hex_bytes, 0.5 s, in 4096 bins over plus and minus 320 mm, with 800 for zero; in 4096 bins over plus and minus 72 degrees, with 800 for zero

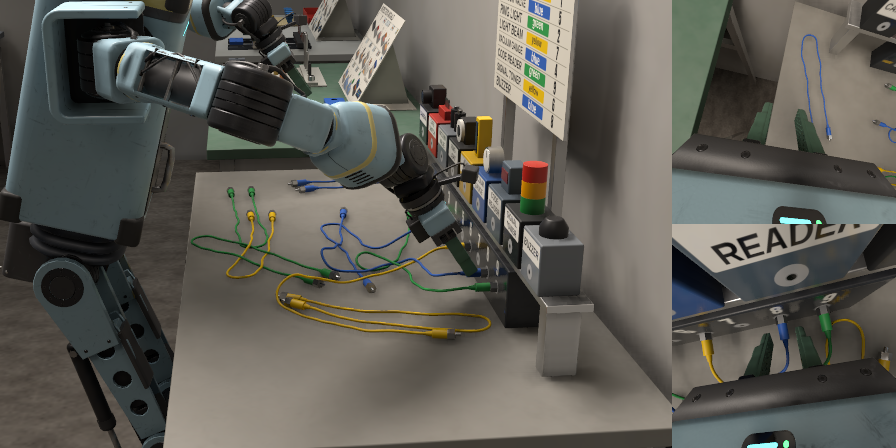R 211 586 1463, 54 84 4, 10 -2 -100, 33. L -71 454 2203, 56 83 6, 10 0 -99, 33. Base. Camera 649, 0 33 94, 100 0 0

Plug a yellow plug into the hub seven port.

6F68056688B87FE6F3B3D800800800800800800B3B800800800
